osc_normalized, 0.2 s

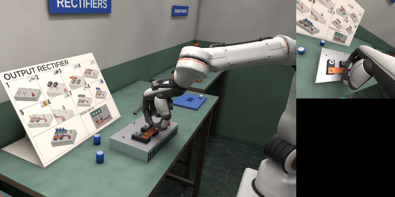R 485 254 73, 0 0 -100, 87 -50 0, 0, tips 24 53 155, 26 81 157, 9 62 92, -14 58 82, -31 59 75. Base. Camera 155 951 476, 43 -83 -36, -87 -48 6

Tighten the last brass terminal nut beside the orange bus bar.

[-0.001, -0.003, 0.003, -0.002, -0.006, 0.411, 0.95, 0.000, -0.029, 0.000, -0.007, 0.028, -0.003, 0.000, 0.000, 0.042, 0.000, -0.007, 0.019, 0.004, -0.012, 0.024, 0.000, 0.000, 0.000]
